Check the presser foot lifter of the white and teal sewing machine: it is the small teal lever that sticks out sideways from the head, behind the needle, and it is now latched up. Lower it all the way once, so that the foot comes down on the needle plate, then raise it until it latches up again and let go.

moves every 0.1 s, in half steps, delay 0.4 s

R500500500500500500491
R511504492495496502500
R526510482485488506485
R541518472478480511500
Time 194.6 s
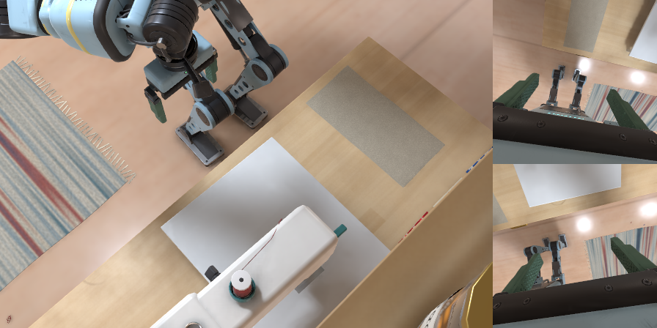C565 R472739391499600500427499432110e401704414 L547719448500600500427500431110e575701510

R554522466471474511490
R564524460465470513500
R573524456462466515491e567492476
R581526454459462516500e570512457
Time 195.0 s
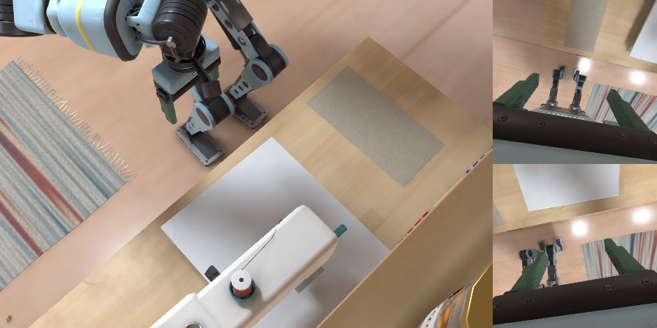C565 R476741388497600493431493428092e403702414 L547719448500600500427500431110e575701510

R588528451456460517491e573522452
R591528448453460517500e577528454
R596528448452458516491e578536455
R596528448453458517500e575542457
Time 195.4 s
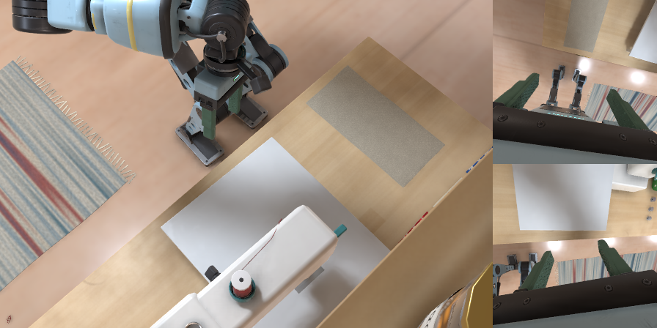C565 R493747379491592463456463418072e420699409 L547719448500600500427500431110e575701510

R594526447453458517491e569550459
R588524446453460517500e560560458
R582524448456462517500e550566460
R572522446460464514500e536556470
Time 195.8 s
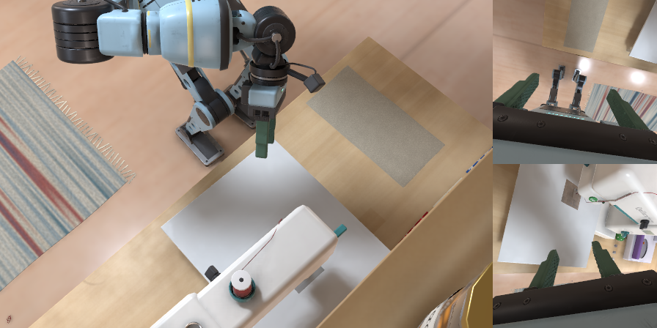C565 R511753370496577436483436425054e433703402 L547719448500600500427500431110e575701510

R561520445463468513500e524554474
R547518449468472512500e512554475
R533516454474476510500e499550477
R516508468483484506500e493534484
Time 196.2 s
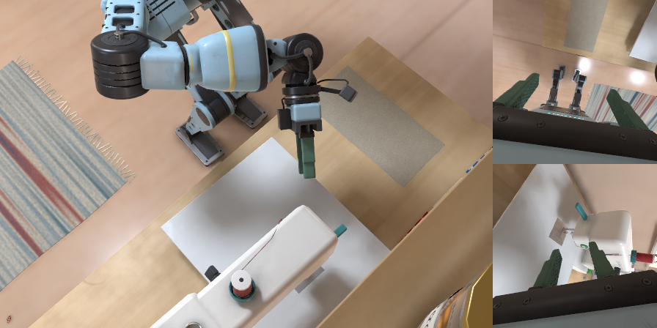C565 R529759359510553416512416448045e446715393 L547719448500600500427500431110e575701510

R504502484492494502500
hold
hold
hold
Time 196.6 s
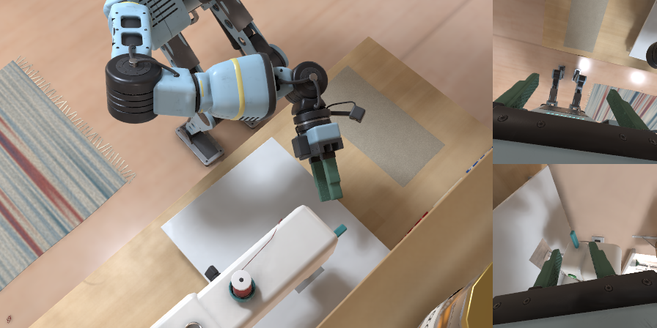C565 R539763349523536410527408470045e450726388 L547719448500600500427500431110e575701510

hold
R503506490500500500494
R508512482500500500489
R511518472
R514520467498498499494
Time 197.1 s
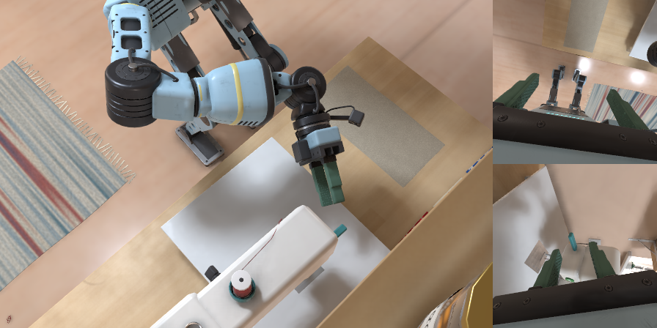C565 R539762348524534409527408472045e449728388 L547719448500600500427500431110e575701510

R513520464
R512520463
R511516467
R508510474
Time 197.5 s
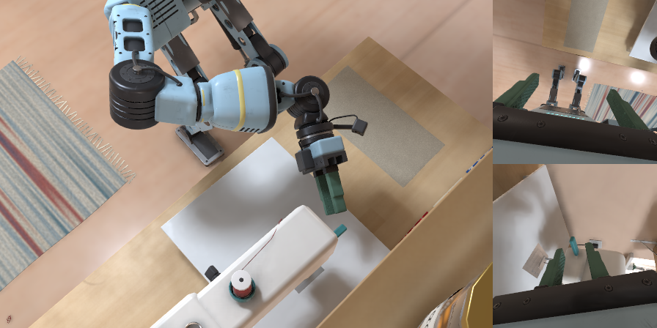C565 R541765344524534409527408472028e451729387 L547719448500600500427500431110e575701510

R502504488
hold
hold
R500500500500500500481
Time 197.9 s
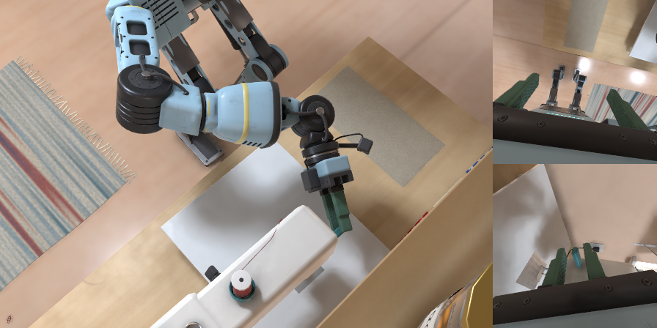C565 R544769336525534409527408473028e453732387 L547719448500600500427500431110e575701510

hold
hold
R500500500
hold
R500500500500500500496
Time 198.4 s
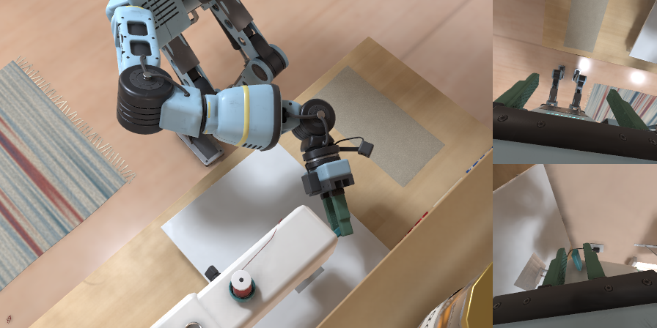C565 R544769336525534409527407473021e454733387 L547719448500600500427500431110e575701510

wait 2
R500504500501496507500
R500508500497494517500e496514495
R498510499493492524500e499522493
R499512497493492528500e504510497
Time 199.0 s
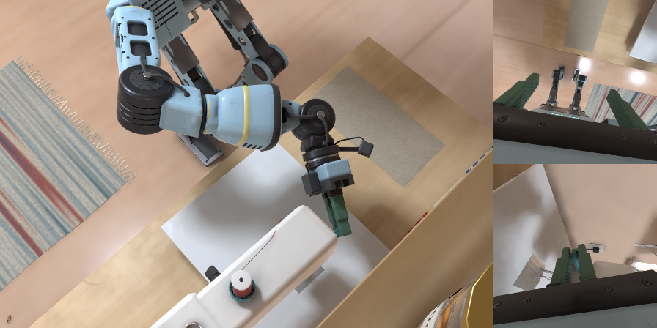C565 R544769336526533409527407474012e454733387 L547719448500600500427500431110e575701510

R499514497494490531500e502498501
R497514496493490533500e503504499
R496516495492490535500e497512496
R496516495492490535500e499510497
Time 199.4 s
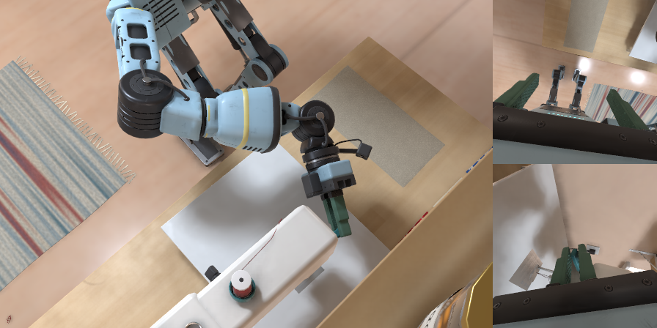C565 R544771335525532409539410479013e453735386 L547719448500600500427500431110e575701510

R495516493491490536504e499510497
R493516492493490537500e493512496
R493514492495490534500e495508497
R493514492494492531500
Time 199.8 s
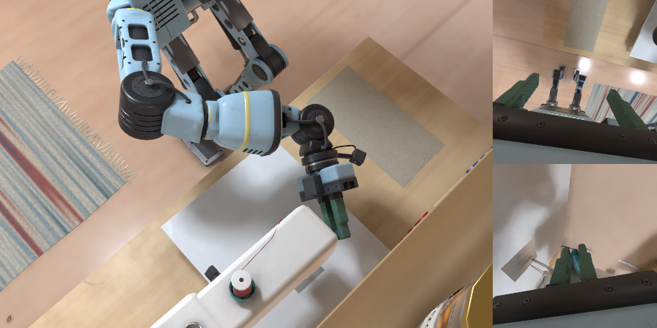C565 R543773335524531408560421489014e454736386 L547719448500600500427500431110e575701510

R493512492493492528500
R493510492495494525500e497506498
R493510492497494521500e497512496
R495508493499496518500e497512496
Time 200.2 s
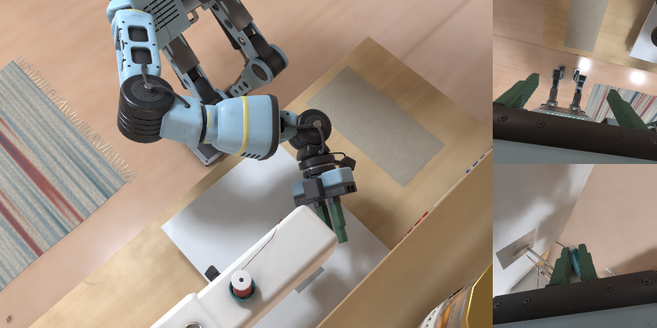C565 R541776334524530408580441501014e453738385 L547719448500600500427500431110e575701510

R497506494500498512500
hold
hold
hold
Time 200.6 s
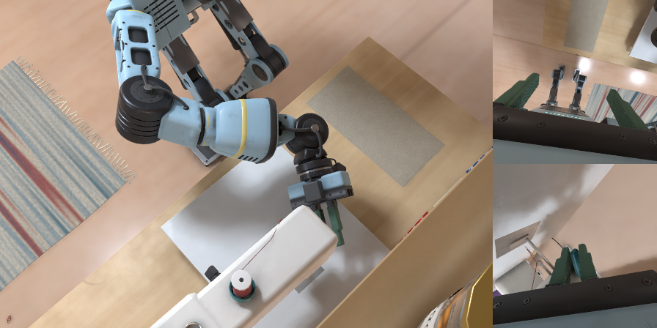C565 R540777333524530407588452507014e452739385 L547719448500600500427500431110e575701510

R498504495502504497500
R501504498503504490500
R503500499504506484500
R505498503507508479500
R507494504508508474500
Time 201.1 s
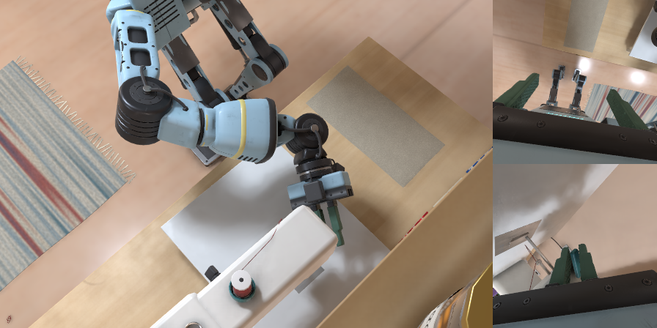C565 R540777333524530408589454508015e452739384 L547719448500600500427500431110e575701510

R507492504510508471500
R507492504509510468500
R507490504509512468500
R505488503510512466500
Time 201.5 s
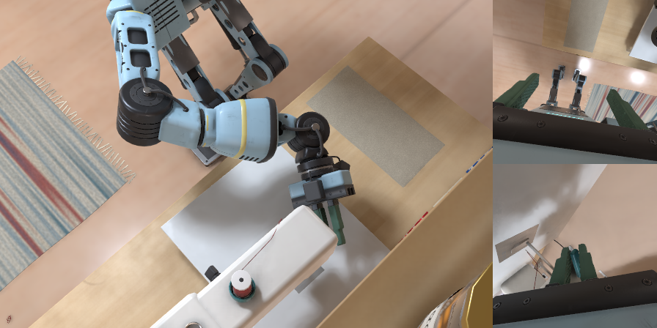C565 R541777333523531408583444502014e452740384 L547719448500600500427500431110e575701510

R505488503511512465500
R503488502508512465500e497516496
R503488504508512465500
R501488503509510468500
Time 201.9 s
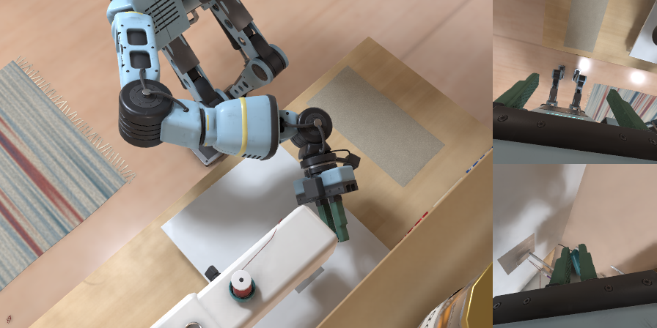C565 R543775334524532409568427492014e453741384 L547719448500600500427500431110e575701510

R501488503510510469500
R499488502510510471500
R499490502508510474500
R497492501507510479500
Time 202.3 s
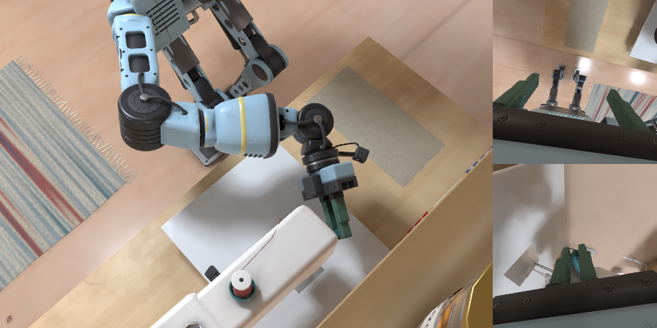C565 R544772335525533409547413482013e452744384 L547719448500600500427500431110e575701510

R497492501505508482504
R497496501503504490500
hold
hold
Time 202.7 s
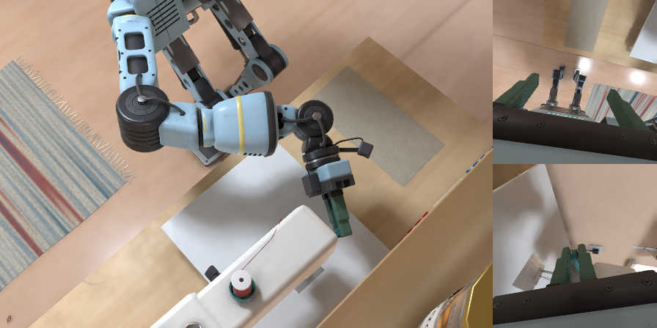C565 R544769335526533410527407474013e452745383 L547719448500600500427500431110e575701510

hold
hold
R497498501503502499512
hold
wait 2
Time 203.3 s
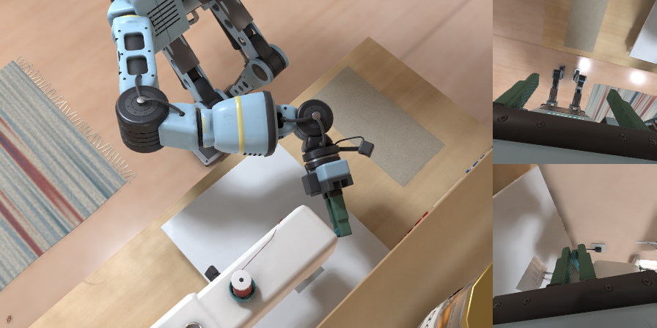C565 R544769335527533410521406472012e451745383 L547719448500600500427500431110e575701510

R499496511500500500512
R492488530
R486478549500500500511
R481472563e484488500
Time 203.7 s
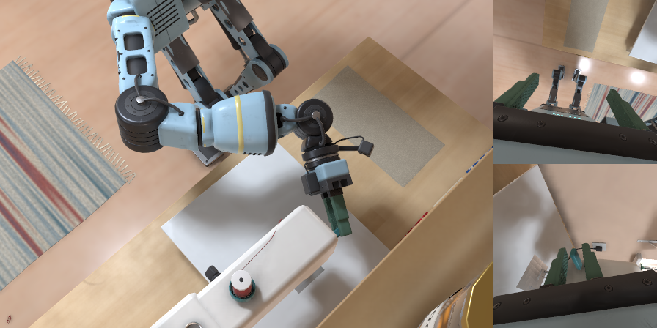C565 R544769335526534410520407471024e451745383 L547719448500600500427500431110e575701510

R476468567500500500511e484490500
R475466569
R476466562
R479468550
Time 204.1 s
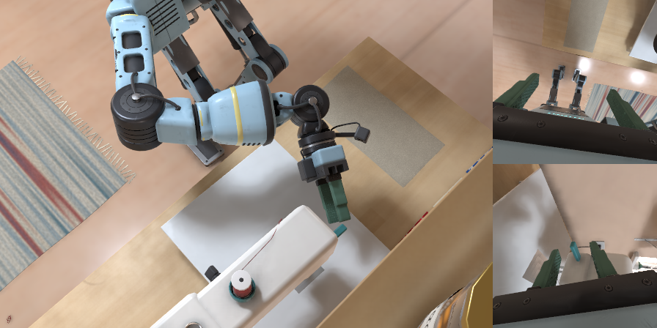C565 R542765343526534410520407471048e450743383 L547719448500600500427500431110e575701510

R484478532
R494490515
hold
hold
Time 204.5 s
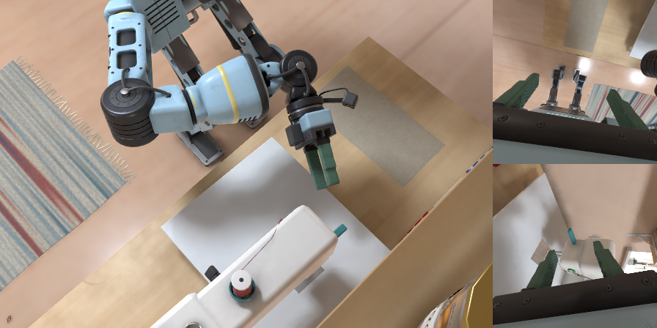C565 R536758357526534410521407471059e447739384 L547719448500600500427500431110e575701510

hold
hold
hold
hold
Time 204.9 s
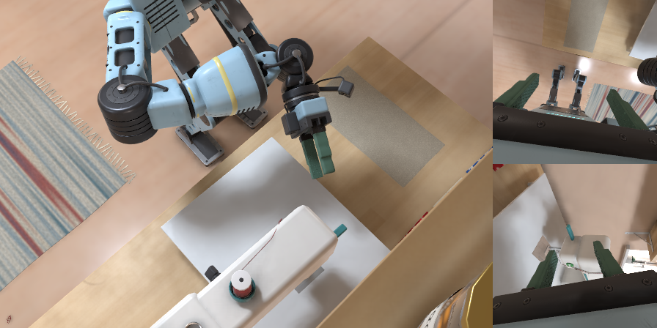C565 R535756360526534410521407471059e446737384 L547719448500600500427500431110e575701510

hold
hold
hold
hold
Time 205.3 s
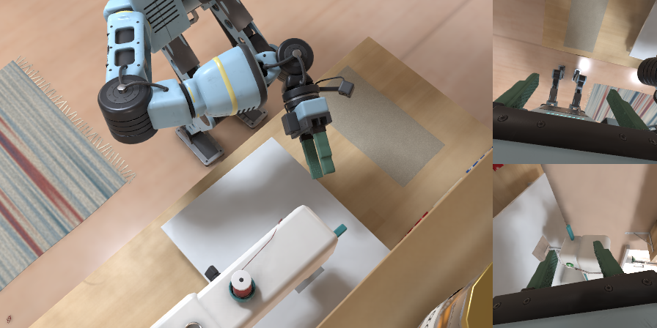C565 R535756360526534410521407471059e446737384 L547719448500600500427500431110e575701510

hold
hold
hold
hold
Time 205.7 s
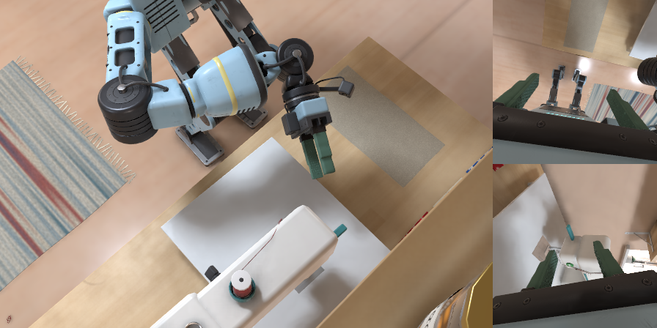C565 R535756360526534410521407471059e446737384 L547719448500600500427500431110e575701510

done
